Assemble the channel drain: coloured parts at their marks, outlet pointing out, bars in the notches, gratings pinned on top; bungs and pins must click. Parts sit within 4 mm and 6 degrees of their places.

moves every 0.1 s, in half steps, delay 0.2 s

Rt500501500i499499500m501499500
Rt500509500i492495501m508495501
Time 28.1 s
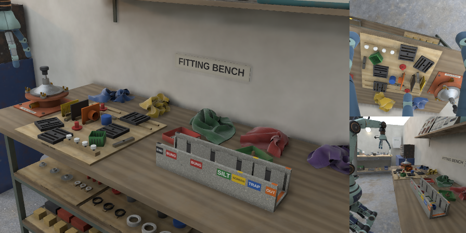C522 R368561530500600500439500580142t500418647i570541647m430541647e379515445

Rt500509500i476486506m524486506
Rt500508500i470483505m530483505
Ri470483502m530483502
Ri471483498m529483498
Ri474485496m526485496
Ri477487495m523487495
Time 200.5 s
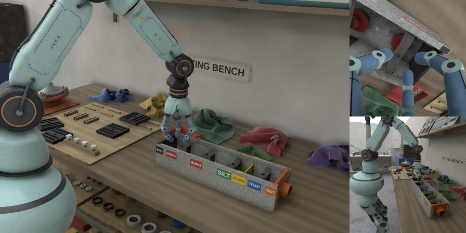C522 R504621522499600503419498558070t500454647i536520647m464521648e445499495

R454490591
R447498603
R445504607
R445506607500502500500
R445508607
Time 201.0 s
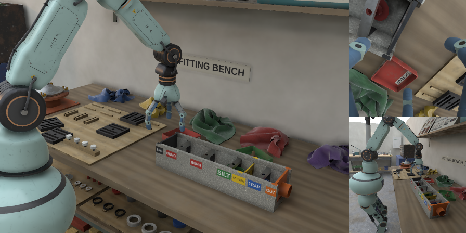C522 R492619544500600502419498559118t500433647i558533647m442534647e439500504

R445510607500500500500
R444510609
R446512605500502500500
R445514607
R446516605
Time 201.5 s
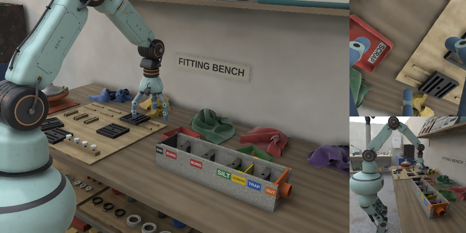C522 R476622577500600501420500560119t500433647i558533647m442534647e435507519

R445518607500500500500
R448522602
R452528594
R464534571
R475536548502502501500
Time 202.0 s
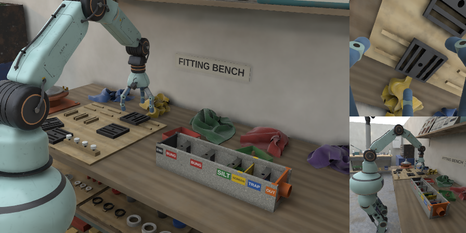C522 R462627606501600500420501560119t500433647i558533647m442534647e431521537

R487532525
R497524505
R500512500
hold
hold
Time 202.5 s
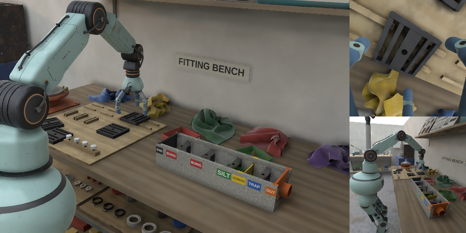C522 R458635612500600500421500561119t500433647i558533647m442534647e430528542

R501508498
R501516498
R501526498
R500530500500498500500
R500528500
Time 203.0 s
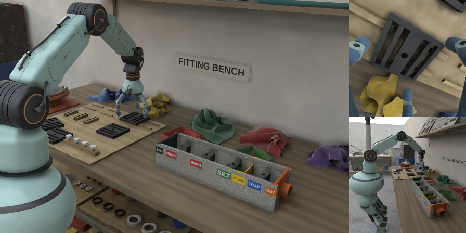C522 R458639612500600500421500561119t500433647i558533647m442534647e430530543

R500520500
hold
R500502500
hold
hold
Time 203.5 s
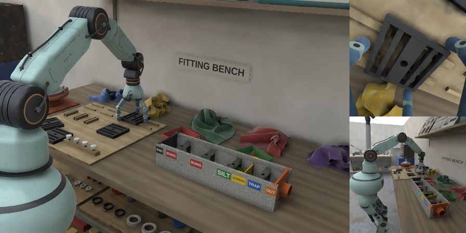C522 R458643612500600500420500560119t500433647i558533647m442534647e431532544

Rt500508500i495498500m504497500
hold
Ri495497500m504498500
Rt500498500i498499500m502500500
Rt500513500i479488500m521488500
Rt500530498i460477494m541477494
Rt500541493i447470484m553470484
Ri447473484m553474484
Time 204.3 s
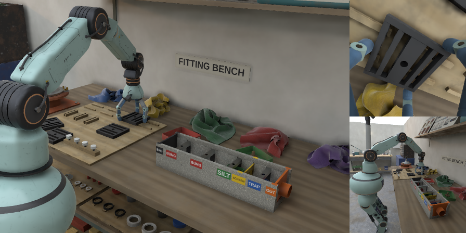C522 R458643612500600500420500560104t500441647i554528647m446528647e431532544

Ri446477484m553478484
Rt500527494i444480483m555481483
Ri444481482
Ri443481482m556481482
hold
